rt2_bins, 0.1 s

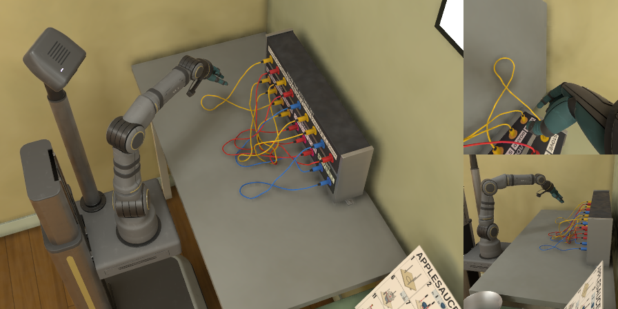R 469 293 174, 70 -16 -69, 5 98 -17, 18, tips 13 18 105, 13 61 105, 5 36 62. Base. Camera 9 -1135 1580, 20 61 -77, 94 -34 -2

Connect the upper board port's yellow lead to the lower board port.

0 125 128 133 128 128 128 198 128 128 128 128 128 128 128 128 128 128 128 128
